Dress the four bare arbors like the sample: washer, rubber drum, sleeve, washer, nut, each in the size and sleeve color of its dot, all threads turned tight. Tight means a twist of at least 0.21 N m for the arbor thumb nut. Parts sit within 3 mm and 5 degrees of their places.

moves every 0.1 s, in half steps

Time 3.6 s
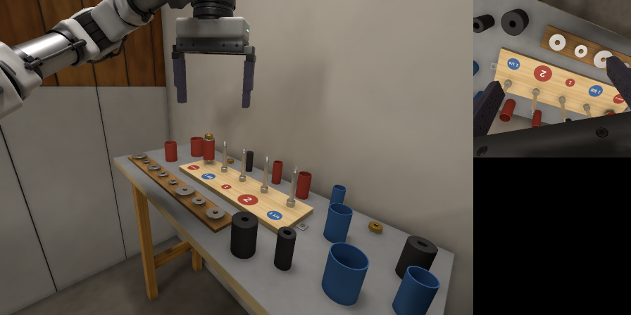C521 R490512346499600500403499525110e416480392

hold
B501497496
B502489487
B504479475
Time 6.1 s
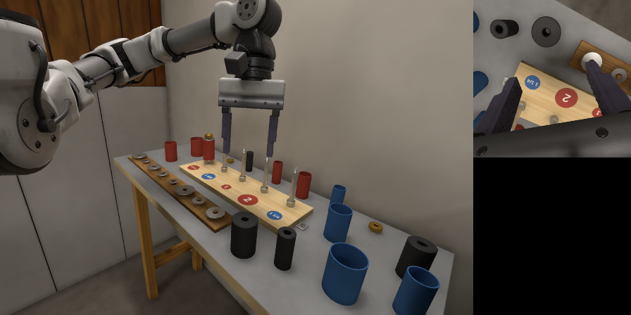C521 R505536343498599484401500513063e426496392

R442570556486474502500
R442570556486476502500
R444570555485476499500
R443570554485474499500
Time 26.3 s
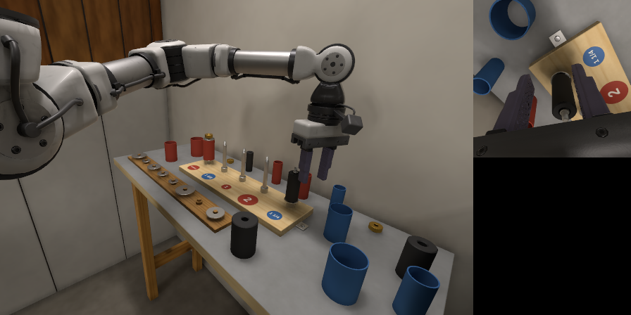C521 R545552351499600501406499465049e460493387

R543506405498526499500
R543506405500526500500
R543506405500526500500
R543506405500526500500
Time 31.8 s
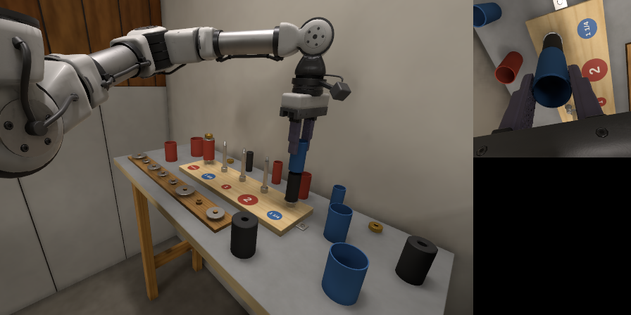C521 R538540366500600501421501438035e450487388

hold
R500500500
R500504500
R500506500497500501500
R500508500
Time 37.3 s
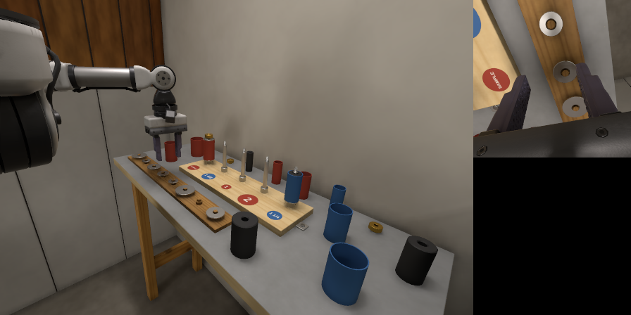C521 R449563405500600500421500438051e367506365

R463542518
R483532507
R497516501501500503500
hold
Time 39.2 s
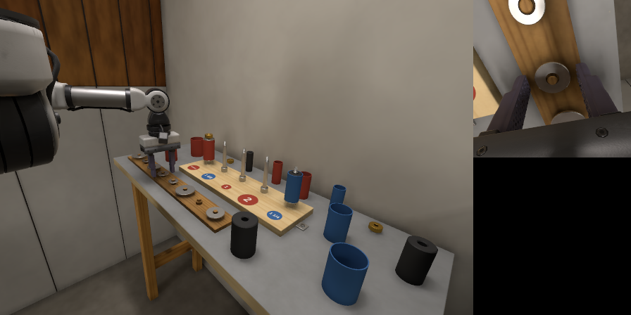C521 R444577407500600500421500438051e365513363

hold
hold
hold
hold
R500498500500500500493
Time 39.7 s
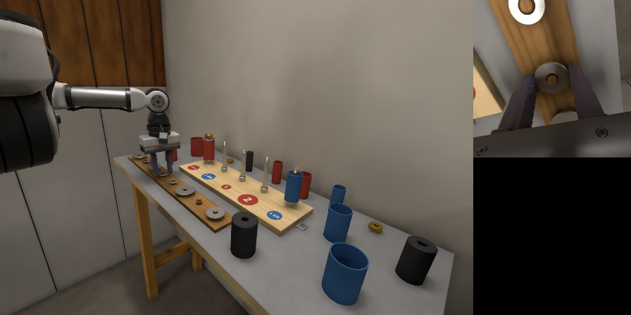C521 R444577407500600500421500438036e365513363

hold
R500500500
hold
R500498500
R500486500
R504470497
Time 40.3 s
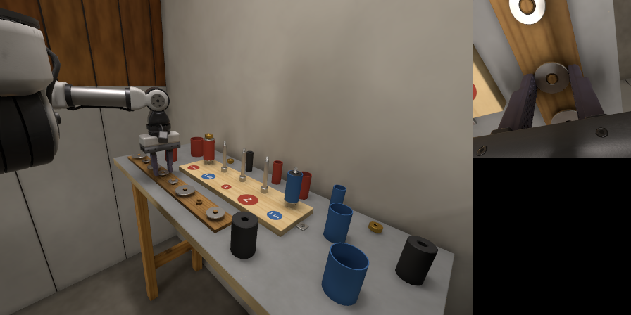C521 R444576407500600500421500438035e365513363

R520448492
R540432482
R563434470
R580448463e548474543
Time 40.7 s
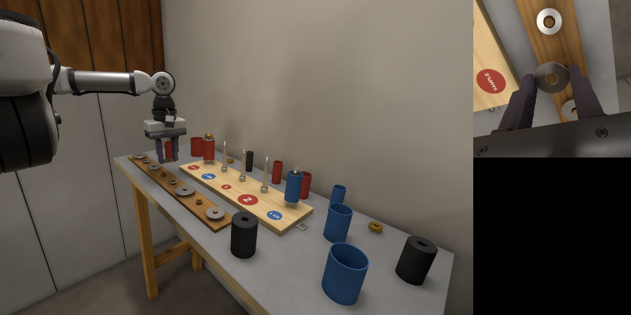C521 R452563404500600500421500438035e369506366

R590460461e558482550
R595470459
R596476458
R596478458
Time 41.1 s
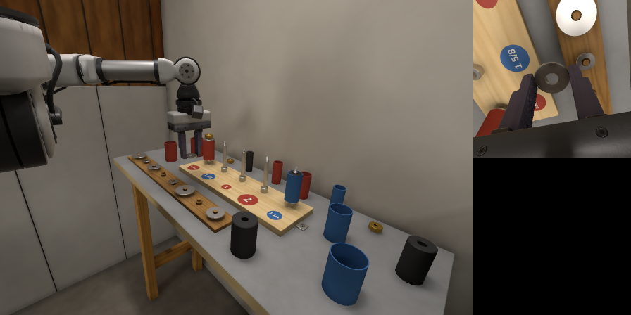C521 R472556395500600500421500438035e383501377

R596478458
R596478458
R596480458
R596480458
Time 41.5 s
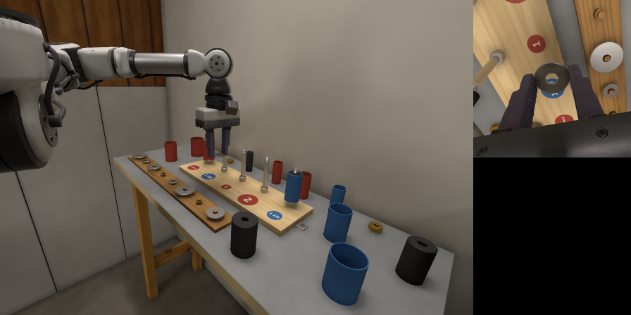C521 R492552386500600500421500438035e401497386

R596478458
R596478458
R596478458
R596480458
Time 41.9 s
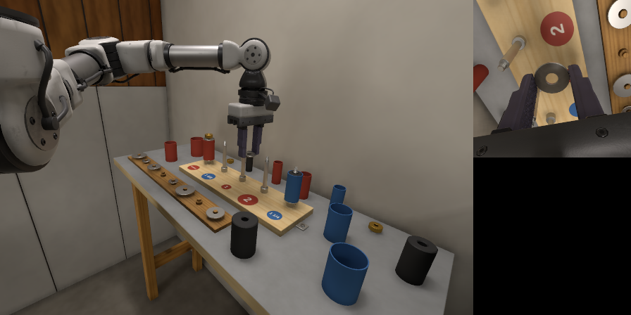C521 R513547377500600500421500438035e423492391

R596480458
R593484458
R584494463
R570508470
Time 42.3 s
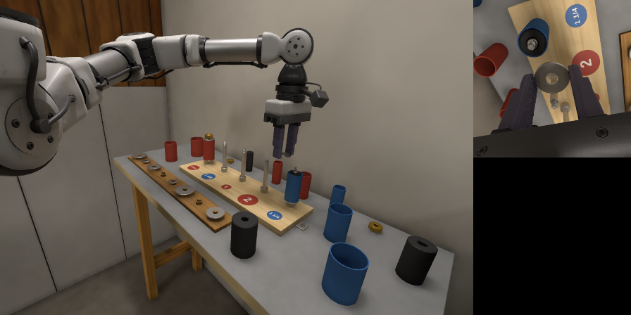C521 R532544368499600500421500438035e444490390

R542518482
R517522493
R504516497
hold
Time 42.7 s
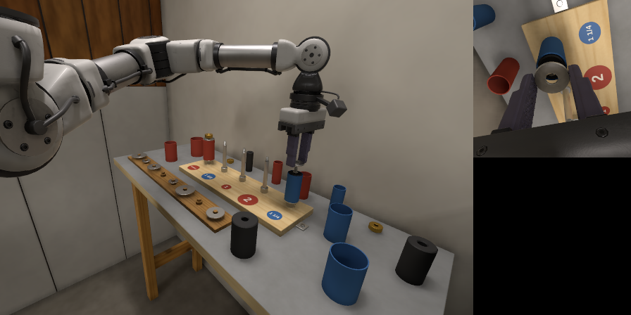C521 R538548366500600500421500438035e450491389

R500500500
hold
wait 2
R500502500
R502504501
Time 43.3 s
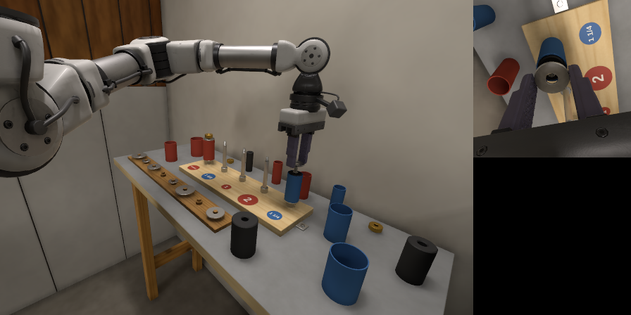C521 R538548366500600500421500438035e450491389

R502508501
R500508500
R500510500
R499510502
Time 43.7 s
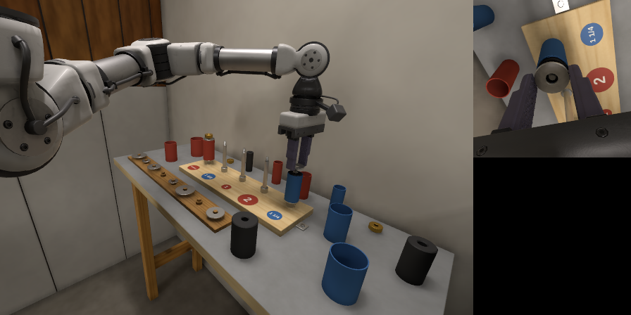C521 R538550366500600500421500438035e450492390

R500512500
R498512499
R500510500
R500506500
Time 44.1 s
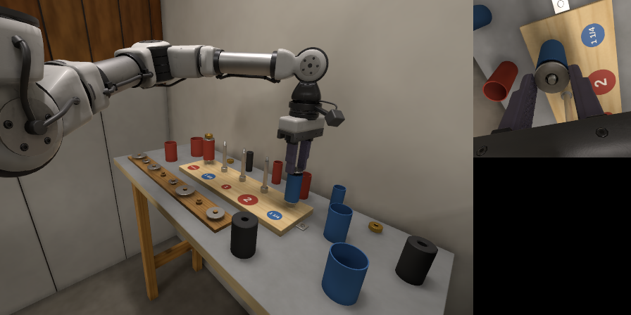C521 R538552366500600500421500438035e450493390

R500506500
R500506500
R500506500
hold
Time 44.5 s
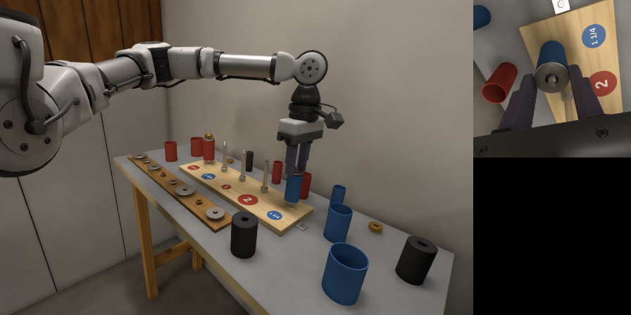C521 R538553366500600500421500438035e450494390

hold
hold
R500500500500500500510
hold
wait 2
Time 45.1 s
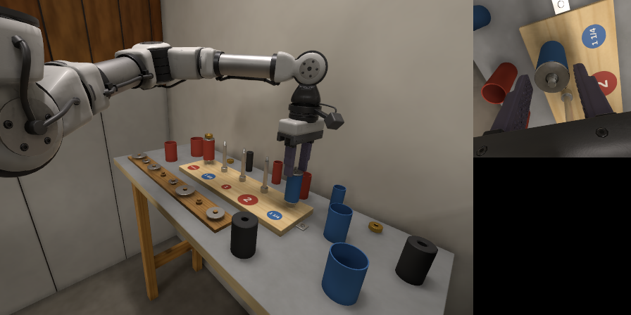C521 R538553366500600500421500438045e450494390

hold
hold
R500484500500496500500
R500470496500490500500
R501460476500482500500
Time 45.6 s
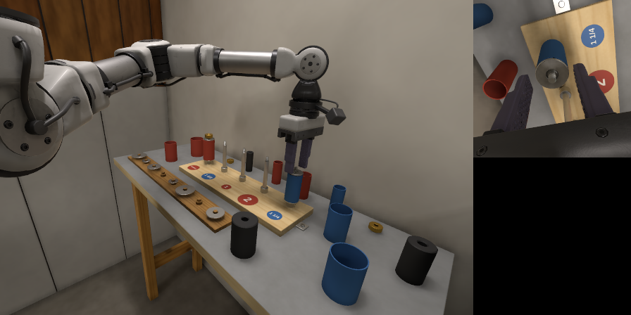C521 R538550366500600500423500436045e450492390

R501460452500474500497
R502478428500466500500
R503500411500462500500
R504514404498462499500
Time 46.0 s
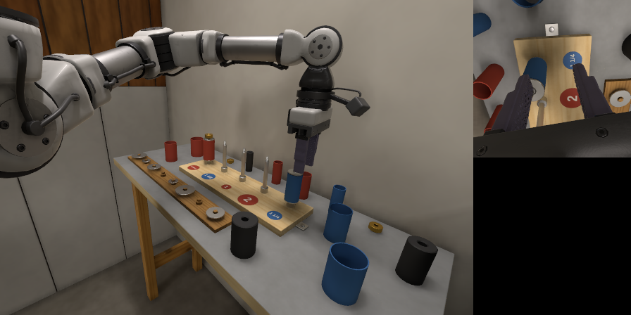C521 R539546352500600501440501420042e455487387

R503516402498462499500
R503516402497462501500
R502516403499462502500
R504516404500460500500e557508479
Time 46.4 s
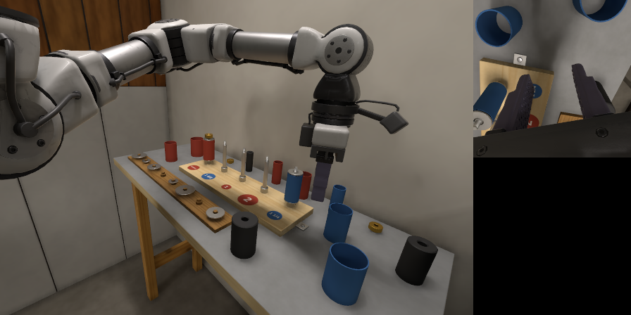C521 R539549331500600500465500406042e465483382

R502516403500460500500e563526479
R502516403498462499500e562516472
R502516403498462499500
R503518402500460500500
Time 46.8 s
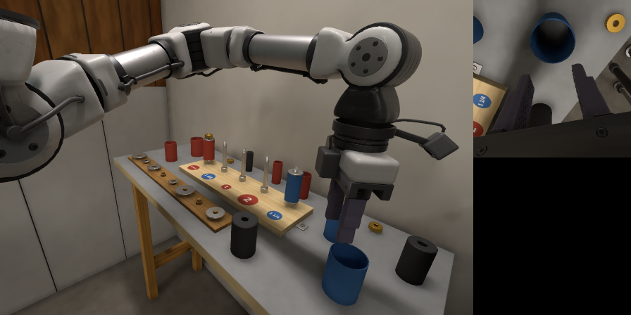C521 R540553310500600500493500400042e478485377

R504522404500460500500
R502536412498462499500
R502550423498462499500
R502564445498464499500
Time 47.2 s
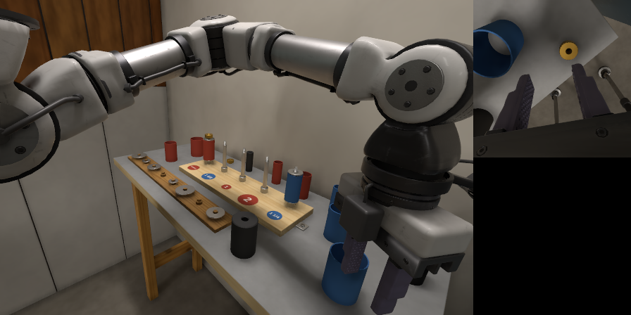C521 R540560292500600501522501402042e491485366

R502570468500468500500
R500556487500476500500
R500534496498486499500
R501516498498494499500
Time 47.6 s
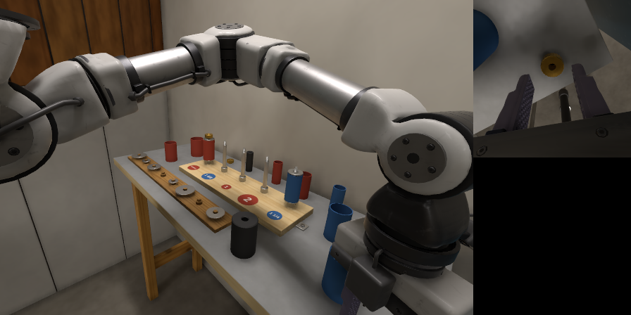C521 R541572287500600500539500408042e497489363

R500506500
R500500500
R500498500500500500500
R500500500
R500508500
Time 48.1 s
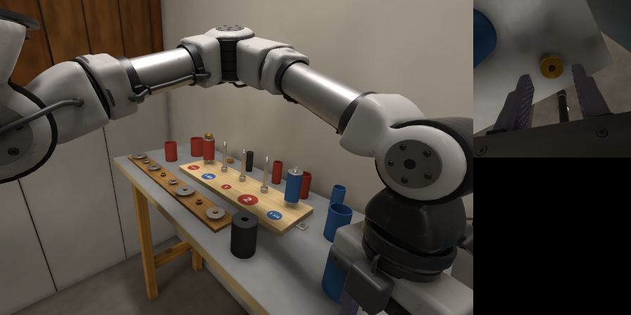C521 R541572287500600500540500408042e497489363

R500518500
R500528500
R500534500
R500528500
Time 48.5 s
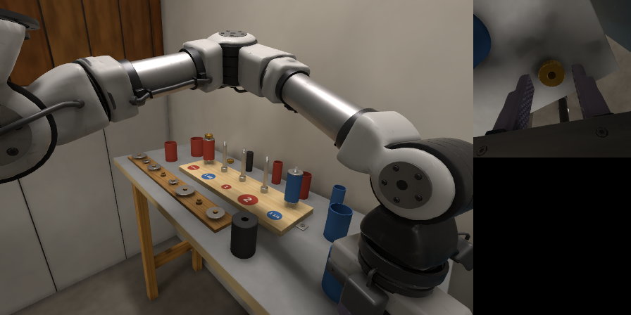C521 R541578287500600500540500408042e498492363

R500518500
R500510500
hold
hold
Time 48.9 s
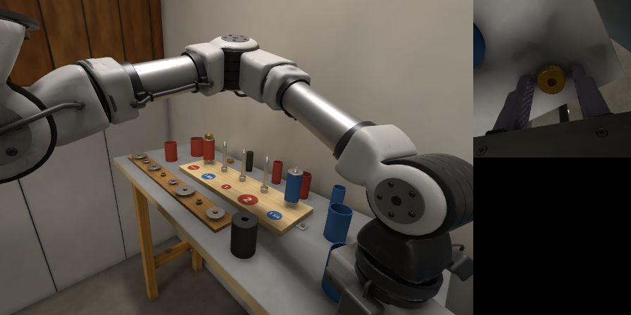C521 R541581287500600500540500408042e499493362

R500500500502500501479
hold
hold
hold
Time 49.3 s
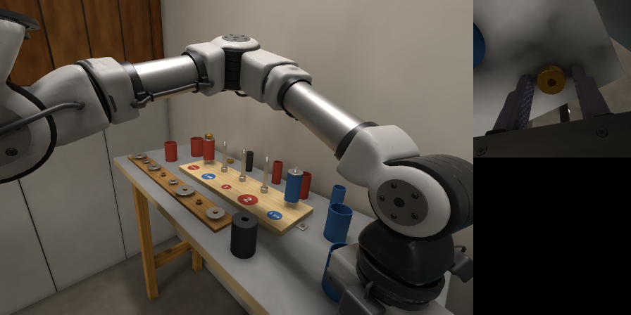C521 R541581287499600501540501408042e499493362

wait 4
R500498500500500500495
hold
hold
hold
